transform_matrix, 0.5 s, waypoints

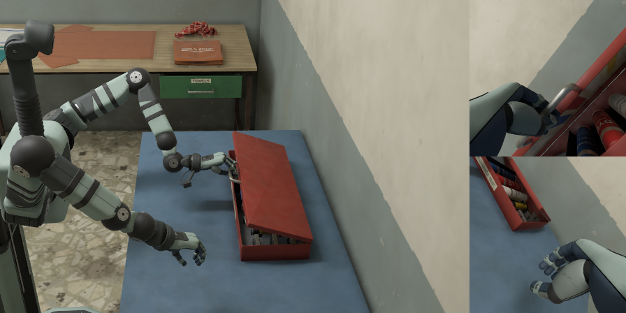R 490 -310 155, 16 7 -99, 93 33 17, 19, tips 12 23 104, 18 55 105, 4 55 106, -11 55 102. L 638 120 139, 75 0 -66, -66 0 -75, 0, tips 13 -39 103, 18 -44 105, 4 -39 104, -10 -37 101. Base. Camera 493 -1407 1132, 8 85 -52, 100 -8 3
right matrix: -0.341 0.927 0.158 0.490 0.940 0.334 0.069 -0.310 0.012 0.172 -0.985 0.155; gripper: 0.019; thumb: 0.012 0.023 0.104; index: 0.018 0.055 0.105; middle: 0.004 0.055 0.106; ring: -0.011 0.055 0.102
left matrix: 0.000 -0.658 0.753 0.638 -1.000 -0.001 -0.001 0.120 0.001 -0.753 -0.658 0.139; gripper: 0.000; thumb: 0.013 -0.039 0.103; index: 0.018 -0.044 0.105; middle: 0.004 -0.039 0.104; ring: -0.010 -0.037 0.101
base: 0.000 0.000 0.000

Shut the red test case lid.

right matrix: -0.341 0.927 0.157 0.490 0.940 0.334 0.070 -0.310 0.012 0.172 -0.985 0.154; thumb: 0.012 0.022 0.104; index: 0.017 0.055 0.105
left matrix: 0.000 -0.658 0.753 0.634 -1.000 -0.002 -0.001 0.120 0.002 -0.753 -0.658 0.127; thumb: 0.014 -0.054 0.095; index: 0.016 -0.034 0.101; middle: 0.003 -0.036 0.102
